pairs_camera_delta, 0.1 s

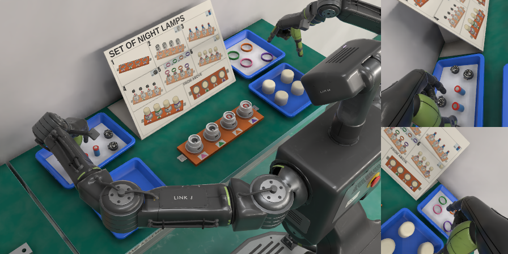R 308 -264 1491, 0 67 74, -78 -46 42, 72, tips 15 -12 123, 15 106 124, 6 43 74, -10 40 66, -21 39 60. L -314 59 1326, 0 67 74, -14 74 -66, 30, tips 15 -16 125, 15 -78 126, 6 -44 74, -10 -40 66, -22 -39 59. Base. Camera 1106, 0 -67 -75

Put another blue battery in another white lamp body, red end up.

R: position x=+0 y=+0 z=+0 grip=-1 thumb thumb_x=+0 thumb_y=+0 thumb_z=+0 index index_x=+0 index_y=+0 index_z=+0 middle middle_x=+0 middle_y=+0 middle_z=+0 ring ring_x=+0 ring_y=+0 ring_z=+0 little little_x=+0 little_y=-1 little_z=+0 | L: position x=+0 y=+1 z=+1 grip=-1 thumb thumb_x=+0 thumb_y=-3 thumb_z=+0 index index_x=+0 index_y=+2 index_z=+0 middle middle_x=+0 middle_y=+0 middle_z=+0 ring ring_x=+0 ring_y=+0 ring_z=+0 little little_x=+0 little_y=+0 little_z=-1 | base forward=+0 left=+0 turn_left=+0.0
